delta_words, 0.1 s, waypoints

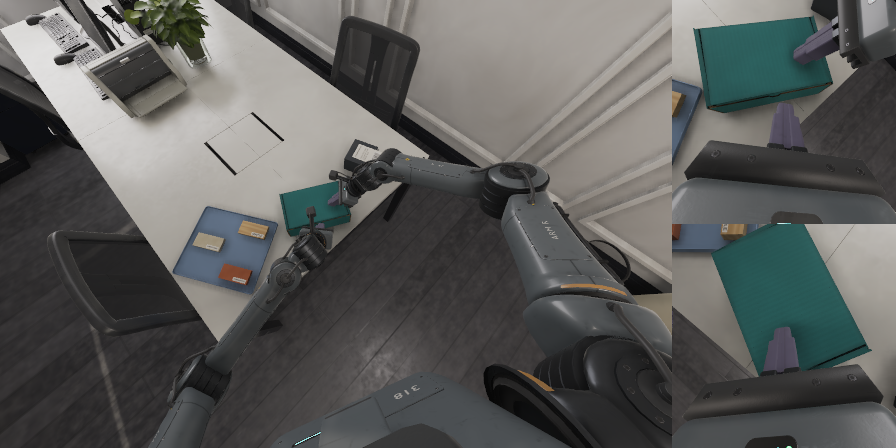R -13 755 387, -57 82 0, -1 0 100, 0. L -51 710 267, 7 79 61, 99 0 -12, 0. Base. Camera 854, 0 93 37, 100 0 0

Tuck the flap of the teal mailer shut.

R down 12 tipaway 0 L right 0 open 1 B500500500
